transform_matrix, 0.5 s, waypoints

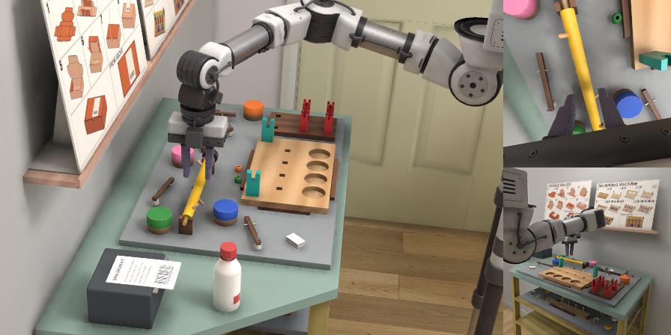R 744 329 89, -1 0 -100, -99 -17 1, 33. Base. Camera 226 1707 953, 24 -83 -50, -95 -31 4
matrix: 0.169 -0.986 -0.008 0.744 -0.986 -0.169 -0.001 0.329 -0.001 0.008 -1.000 0.089; gripper: 0.033
base: 0.000 0.000 0.000

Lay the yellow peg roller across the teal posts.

matrix: 0.165 -0.986 0.001 0.754 -0.986 -0.165 0.004 0.334 -0.004 -0.001 -1.000 0.072
